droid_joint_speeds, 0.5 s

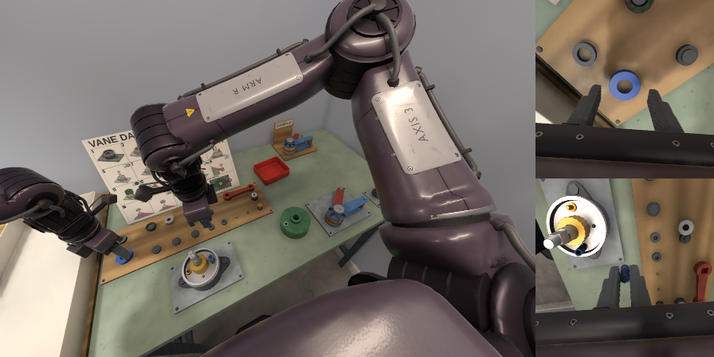R joints 124 11 -113 105 -66 28 -83, 421 6 149, 0 0 -100, 100 -7 0, 11. L joints 112 46 -127 97 -67 13 -86, 503 272 44, 0 -1 -100, -70 -72 1, 57. Torso joints 726. Base. Camera 129 -33 570, 62 -30 -72, -44 -90 0

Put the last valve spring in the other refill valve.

[0.12, -0.35, 0.33, -0.07, -0.09, 0.18, 0.38, 1.00, -0.01, -0.01, 0.00, -0.01, 0.01, 0.00, 0.00, 0.48, 0.003, 0.000, 0.000, 0.000]
